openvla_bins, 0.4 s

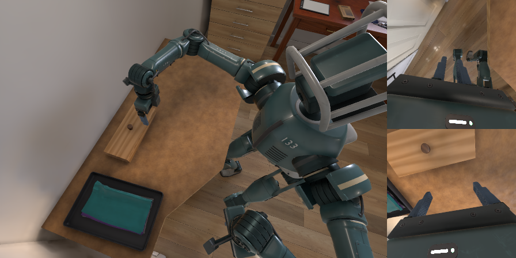R -176 -71 766, -4 47 88, 32 -83 46, 99. L 111 305 554, -4 48 88, -16 -87 47, 24. Base. Camera 808, 5 -48 -88

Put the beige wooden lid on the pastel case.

178 116 125 127 128 128 246 128 128 128 128 128 128 56 128 128 128
